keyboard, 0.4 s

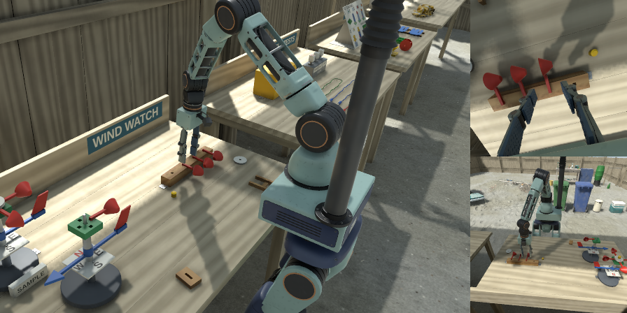R -92 827 1363, -4 100 2, -52 0 -86, 55. Base. Camera 919, 5 52 85, 100 -9 0

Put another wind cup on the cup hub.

> d4 f9 s1 x4
